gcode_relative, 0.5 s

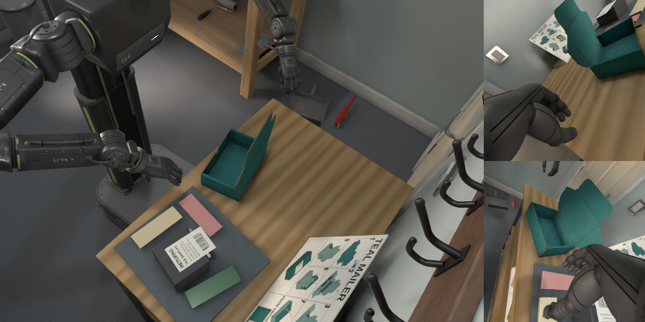R 373 -227 969, 0 0 -100, 69 73 0, 64, tips 12 1 105, 18 77 105, 3 77 105, -11 78 102, -23 79 90. L 461 303 950, 11 -9 -99, -76 64 -14, 18, tips 12 -24 105, 17 -54 105, 4 -54 105, -10 -55 102, -23 -57 92. Base. Camera 812 -584 1868, -27 49 -83, 82 56 7

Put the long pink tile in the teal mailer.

T1 G91 G1 X0.2 Y-1.7 Z-0.3 A0.1 B0.0 C0.0 S63.9
T2 G91 G1 X0.2 Y-1.7 Z0.4 A0.1 B0.0 C0.0 S17.4
M100 (base) 29.8 -73.9 2.6
